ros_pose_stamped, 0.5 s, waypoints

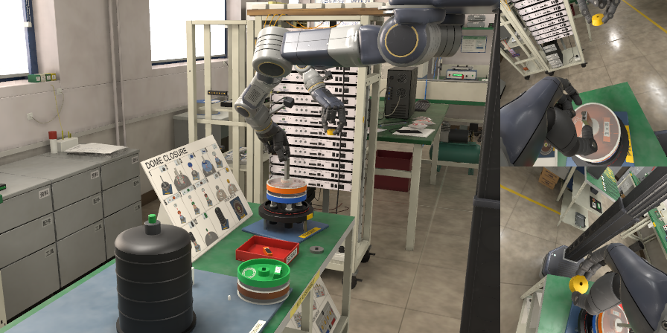R 410 -364 287, 0 0 -100, -95 32 0, 24, tips 15 25 124, 24 63 125, 7 63 126, -10 43 56, -22 42 51. L 480 -142 222, -37 -7 -93, -22 98 1, 23, tips 17 -21 106, 17 -73 108, 6 -44 73, -10 -40 64, -21 -39 57. Base. Camera -111 1341 611, 42 -87 -25, -90 -44 0
right_pose: {position: {x: 0.4099, y: -0.3643, z: 0.2871}, orientation: {x: 0.583, y: -0.813, z: -0.001, w: 0.001}}
right_gripper: {position: 0.0236}
right_thumb: {thumb_x: 0.0147, thumb_y: 0.0248, thumb_z: 0.1242}
right_index: {index_x: 0.0237, index_y: 0.0633, index_z: 0.1251}
right_middle: {middle_x: 0.0066, middle_y: 0.0635, middle_z: 0.1258}
right_ring: {ring_x: -0.0105, ring_y: 0.0431, ring_z: 0.0561}
right_little: {little_x: -0.0219, little_y: 0.0419, little_z: 0.0509}
left_pose: {position: {x: 0.4795, y: -0.1419, z: 0.2224}, orientation: {x: 0.109, y: -0.975, z: 0.016, w: 0.193}}
left_gripper: {position: 0.0227}
left_thumb: {thumb_x: 0.0167, thumb_y: -0.0207, thumb_z: 0.1064}
left_index: {index_x: 0.0169, index_y: -0.0733, index_z: 0.1081}
left_middle: {middle_x: 0.0064, middle_y: -0.0436, middle_z: 0.0729}
left_ring: {ring_x: -0.0101, ring_y: -0.0403, ring_z: 0.0641}
left_little: {little_x: -0.0214, little_y: -0.0389, little_z: 0.0568}
base: {forward: 0.0000, left: 0.0000, turn_left: 0.000}

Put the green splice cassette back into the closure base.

right_pose: {position: {x: 0.4098, y: -0.3643, z: 0.2872}, orientation: {x: 0.583, y: -0.813, z: -0.001, w: 0.001}}
right_gripper: {position: 0.0088}
right_thumb: {thumb_x: 0.0177, thumb_y: 0.0418, thumb_z: 0.1201}
right_index: {index_x: 0.0221, index_y: 0.0529, index_z: 0.1223}
right_middle: {middle_x: 0.0064, middle_y: 0.0570, middle_z: 0.1233}
right_ring: {ring_x: -0.0107, ring_y: 0.0434, ring_z: 0.0560}
right_little: {little_x: -0.0214, little_y: 0.0419, little_z: 0.0508}
left_pose: {position: {x: 0.4552, y: -0.0533, z: 0.2484}, orientation: {x: 0.168, y: -0.966, z: 0.027, w: 0.194}}
left_gripper: {position: 0.0225}
left_thumb: {thumb_x: 0.0167, thumb_y: -0.0208, thumb_z: 0.1064}
left_index: {index_x: 0.0169, index_y: -0.0736, index_z: 0.1080}
left_middle: {middle_x: 0.0064, middle_y: -0.0437, middle_z: 0.0743}
left_ring: {ring_x: -0.0101, ring_y: -0.0404, ring_z: 0.0657}
left_little: {little_x: -0.0209, little_y: -0.0392, little_z: 0.0591}
base: {forward: 0.0000, left: -0.0001, turn_left: 0.000}
